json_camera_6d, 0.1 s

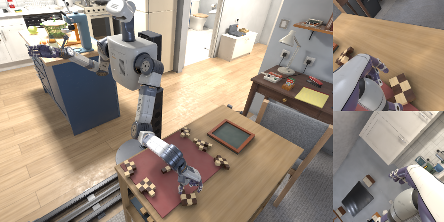R -694 -333 1098, 31 45 -84, -88 -19 -43, 96, tips 15 -12 123, 21 106 124, 4 106 125, -13 107 122, -28 104 102. L 105 361 886, -10 89 45, -98 0 -22, 48, tips 15 -4 125, 15 -91 126, 6 -43 74, -10 -40 66, -22 -39 60. Base. Camera 883, 5 -80 -60
{"right": {"position": [-0.694, -0.333, 1.098], "rotation": [0.358, -0.869, -0.341, -0.881, -0.194, -0.430], "gripper": 0.096, "thumb": [0.015, -0.012, 0.123], "index": [0.021, 0.106, 0.124], "middle": [0.004, 0.106, 0.125], "ring": [-0.013, 0.107, 0.122], "little": [-0.028, 0.104, 0.102]}, "left": {"position": [0.105, 0.361, 0.886], "rotation": [0.191, 0.459, -0.868, -0.976, -0.005, -0.218], "gripper": 0.048, "thumb": [0.015, -0.004, 0.125], "index": [0.015, -0.091, 0.126], "middle": [0.006, -0.043, 0.074], "ring": [-0.010, -0.040, 0.066], "little": [-0.022, -0.039, 0.060]}, "base": [0.000, 0.000, 0.000]}

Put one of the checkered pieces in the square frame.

{"right": {"position": [-0.693, -0.333, 1.098], "rotation": [0.358, -0.869, -0.341, -0.881, -0.195, -0.431], "gripper": 0.096, "thumb": [0.015, -0.012, 0.123], "index": [0.021, 0.106, 0.124], "middle": [0.004, 0.106, 0.125], "ring": [-0.013, 0.107, 0.122], "little": [-0.028, 0.104, 0.102]}, "left": {"position": [0.105, 0.361, 0.886], "rotation": [0.192, 0.457, -0.869, -0.976, -0.003, -0.218], "gripper": 0.055, "thumb": [0.015, 0.001, 0.124], "index": [0.015, -0.094, 0.125], "middle": [0.006, -0.044, 0.075], "ring": [-0.010, -0.040, 0.067], "little": [-0.021, -0.039, 0.060]}, "base": [0.000, 0.000, 0.000]}
